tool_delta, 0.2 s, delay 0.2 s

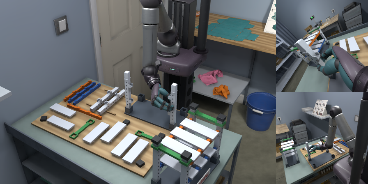R 136 818 1120, 76 36 -54, -58 1 -82, 15, tips 15 31 124, 23 61 126, 7 61 125, -10 43 56, -22 41 51. Base. Camera 969, -1 55 83, 100 2 0

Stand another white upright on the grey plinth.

R489500503500500500485t502517495i498490497m499491496r500500500l501499501 B500500500
